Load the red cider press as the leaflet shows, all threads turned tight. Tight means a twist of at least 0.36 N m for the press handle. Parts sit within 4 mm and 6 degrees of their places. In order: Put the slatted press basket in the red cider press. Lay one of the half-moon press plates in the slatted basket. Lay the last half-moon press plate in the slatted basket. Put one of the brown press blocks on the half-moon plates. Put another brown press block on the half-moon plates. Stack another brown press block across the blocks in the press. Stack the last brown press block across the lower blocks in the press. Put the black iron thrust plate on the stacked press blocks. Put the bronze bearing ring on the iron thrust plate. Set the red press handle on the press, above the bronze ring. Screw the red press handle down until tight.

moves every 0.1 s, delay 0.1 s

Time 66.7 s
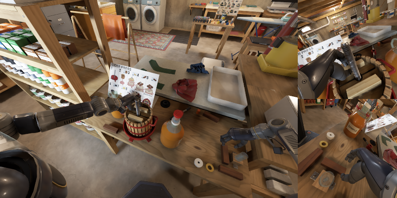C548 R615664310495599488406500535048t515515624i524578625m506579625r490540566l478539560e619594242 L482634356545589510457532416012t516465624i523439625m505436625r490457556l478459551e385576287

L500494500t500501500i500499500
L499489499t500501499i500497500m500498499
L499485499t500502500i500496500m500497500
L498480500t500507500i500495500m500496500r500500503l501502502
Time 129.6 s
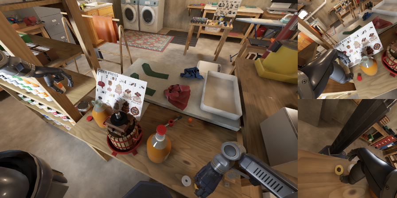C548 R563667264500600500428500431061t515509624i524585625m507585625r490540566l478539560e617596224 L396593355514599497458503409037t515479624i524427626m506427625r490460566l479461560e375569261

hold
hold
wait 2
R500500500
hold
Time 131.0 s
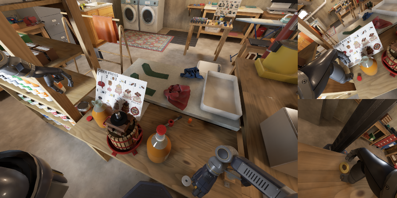C548 R563678265500600499428500431054t515512624i524582625m507582625r490540566l478539560e615600225 L396593355514599497458503409037t515479624i524427626m506427625r490460566l479461560e375569261

hold
R501500499501500500500
Rt500508500i500492500m500491500
Rt500512500i500488500m500488500
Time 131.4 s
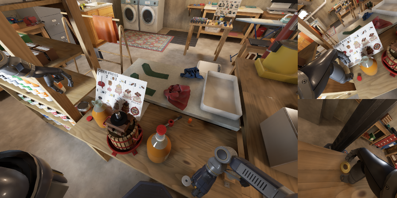C548 R563680265500600500428500431056t515511624i523582625m507582625r490540566l478539560e615601225 L396593355514599497458503409037t515479624i524427626m506427625r490460566l479461560e375569261

Rt500512500i500488500m500488500
Rt500509500i500495500m500495500
Rt500500499i500499500m500499500
Rt501505499i500498499m500497499r500500499l501500499
Rt501509498i499495499m500495498r500500497l501500497
hold
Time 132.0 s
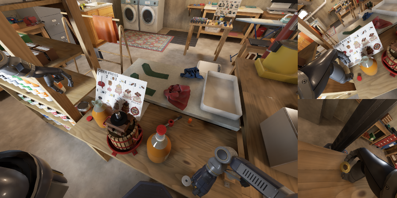C548 R563680265500600500428500431037t515520624i524571625m507571625r490540565l479539558e615601225 L396593355514599497458503409037t515479624i524427626m506427625r490460566l479461560e375569262

Rt501510498i499495499m500495498r500500497
Rr500500497l501501497
Ri500495499
Rm499495499r500500497
Rr500501497l500500498
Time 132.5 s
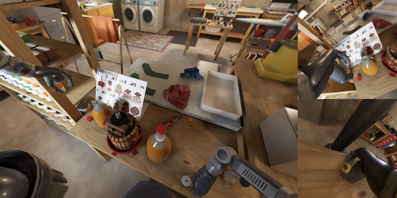C548 R563680265500600500428500431036t515520624i524571625m507571625r490540561l479540554e615601225 L396593355514599497458503409037t515479624i524427626m506427625r490460566l479461560e375569261

R500498500
R500495499t500509499m500495499r500501497l500500498
R500489499
R500481499
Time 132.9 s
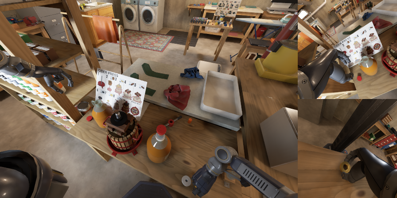C548 R563678265500600500428500431036t515520624i524571625m506571625r490541558l479540552e615600225 L396593355514599497458503409037t515479624i524427626m506427625r490460566l479461560e375569261

R493472500500501500500r500501499l500501499
R480466501500504500500
R467463502500506500500
R458462502500508500500t500510498r499501499l500501499
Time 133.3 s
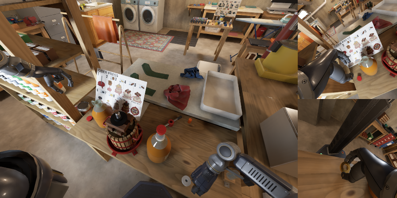C548 R557665265500600500425500434036t515520624i524570625m506571625r490542557l478541551e616598225 L396593355514599497458503409037t515479624i524427626m506427625r490460566l479461560e375569262

R453463502500509500500
R452464502500509501500
R452464502500509501500
R453464503500509500500
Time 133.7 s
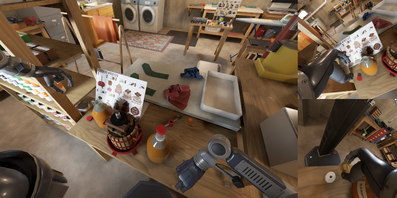C548 R533647267500600500416500445036t514520624i524570625m506571626r490543556l478542550e612606237 L396593355514599497458503409037t515479624i524427626m506427625r490460566l479461560e375569261

R453464504500509500500
R453464507500510501500
R455465512500510500500
R457466519500510500500e465498565
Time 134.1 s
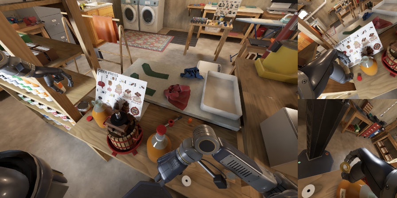C548 R513631271500600500409501458036t514520624i524570625m506571626r490543556l478542550e599614261 L396593355514599497458503409037t515479624i524427626m506427625r490460566l479461560e375569261

R459467526500510501500e468486563
R463468533500509501500
R465470538500509501500
R466470539501509501500
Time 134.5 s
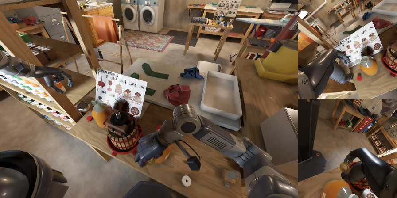C548 R496617285500600499404500471036t514520624i524570625m506571626r490543556l478542550e585605286 L396593355514599497458503409037t515479624i524427626m506427625r490460566l479461560e375569261

R467471539501509501500
R468471540501509500500
R468471541501509500500e472468528
R468471541501509501500e472469523
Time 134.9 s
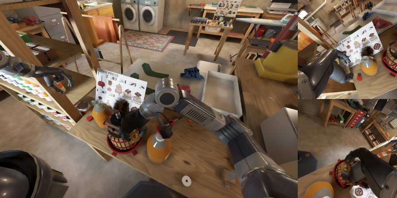C548 R481605303500600500401500484036t514520624i524570625m506571626r490543556l478542550e572592301 L396593355514599497458503409037t515479624i524427626m506427625r490460566l479461560e375569261

R468471540500509501500e471470519
R468471540500509500500e468467517
R471481537501509500500t502510498i499495499
R475498532502508500500
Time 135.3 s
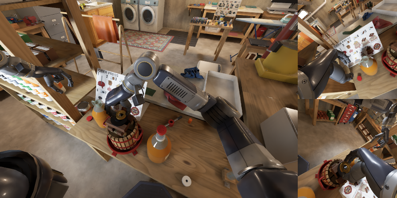C548 R468594319500600499400500496036t514520624i524570625m506571626r490543556l478542550e561581307 L396593355514599497458503409037t515479624i524427626m506427625r490460566l479461560e375569261

R484512522501505500500
R495521510
R501520501
R503510499
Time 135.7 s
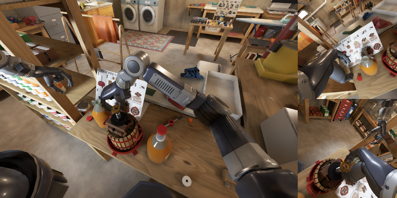C548 R462600327500600499400500502036t515520624i524571625m506571625r490543556l478542550e555581307 L396593355514599497458503409037t515479624i524427626m506427625r490460566l479461560e375569261

Rt500509499
hold
hold
hold
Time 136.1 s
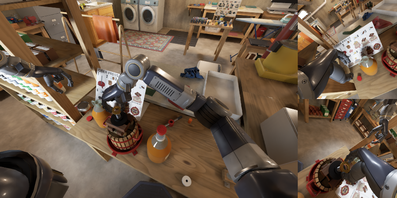C548 R462601327500600500400500502036t515520624i524570625m506571625r490543556l478542550e555581307 L396593355514599497458503409037t515479624i524427626m506427625r490460566l479461560e375569261

hold
R502499498
hold
hold
hold
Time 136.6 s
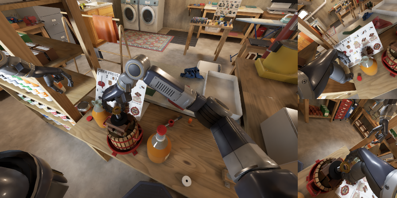C548 R462601327500600500400500502036t515520624i524570625m506571625r490543556l478542550e555581307 L396593355514599497458503409037t515479624i524427626m506427625r490460566l479461560e375569261

R500505499
R500510499
R501511499
R501510499
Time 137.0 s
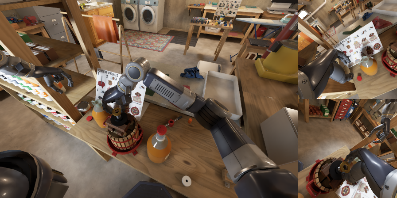C548 R462604327500600500400500502036t515520624i524570625m506571625r490543556l478542550e555583307 L396593355514599497458503409037t515479624i524427626m506427625r490460566l479461560e375569261

R501514498
R501517498
R501515499e503507497
R501511499e503503498
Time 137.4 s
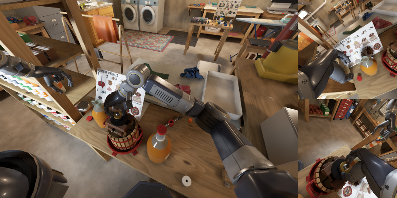C548 R462611327500600500400500502036t515520624i524570625m506571625r490543556l478542550e556587305 L396593355514599497458503409037t515479624i524427626m506427625r490460566l479461560e375569261

R501505499
Rt500507499i500496500m500496499
Rt500502500i500499500m500499500
Rt500499500i500501500m500501500
Rt500498500i500502500m500502500
Rt500497500i500504500m500504500
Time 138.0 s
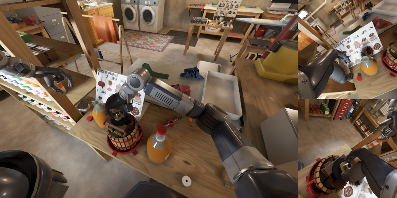C548 R462613327500600500400500502038t515518625i524571626m506572626r490543556l478542550e557588305 L396593355514599497458503409037t515479624i524427626m506427625r490460566l479461560e375569261

Rt500496500i500505500m500505500
Rt500496500i500506500m500507500r500500503l500499503
Rt500498500r500499504
Ri500503500m500502500r500498507l501498506
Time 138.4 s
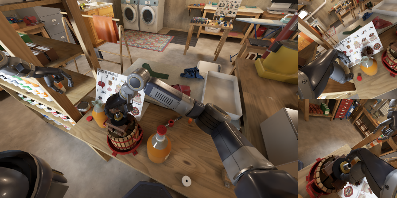C548 R462613327500600500400500502049t515514624i524578626m506579626r490542558l478541553e557588305 L396593355514599497458503409037t515479624i524427626m506427625r490460566l479461560e375569261

Rr500499504l501499503
Rr500501504
Rr500500502l500500502
Rr500500502
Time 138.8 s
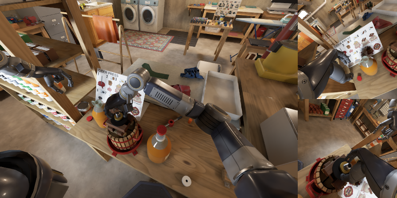C548 R462613327500600500400500502050t515514624i524579626m506579626r490542563l478540556e557588305 L396593355514599497458503409037t515479624i524427626m506427625r490460566l479461560e375569261

hold
Rr500500501l500500502
R501497499r500499501
R501485499l501500501
R503473499500501501500t500496500i500504500m500504500r500499501
R513468503501503501500t500495500i500506500m500506500
